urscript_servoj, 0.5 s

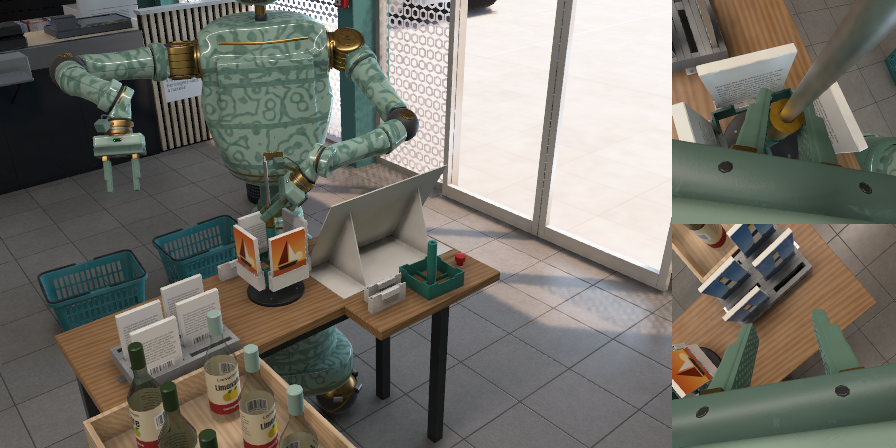R joints 104 68 -102 107 -128 77 21, 523 -362 1145, 47 0 -88, 1 -100 0, 49. L joints 58 27 -76 92 -106 57 -56, 435 -37 999, -3 -74 -67, -100 2 2, 24. Torso joints 441. Base. Camera 2025 -35 1772, -88 10 -46, 13 99 -3
servoj([1.8102, 1.1868, -1.7769, 1.8751, -2.2292, 1.3503, 0.3717]) # right
rq_move(141) # right
servoj([1.0138, 0.4732, -1.3180, 1.6120, -1.8467, 0.9918, -0.9815]) # left
rq_move(200) # left
set_torso([0.441])
set_base([0.000, 0.000, 0.0000])

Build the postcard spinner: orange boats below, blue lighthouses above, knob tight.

servoj([1.8103, 1.1844, -1.7764, 1.8707, -2.2273, 1.3504, 0.3694]) # right
servoj([0.9982, 0.4666, -1.3220, 1.5911, -1.8420, 0.9790, -1.0000]) # left
rq_move(205) # left
set_base([0.000, 0.000, -0.0002])
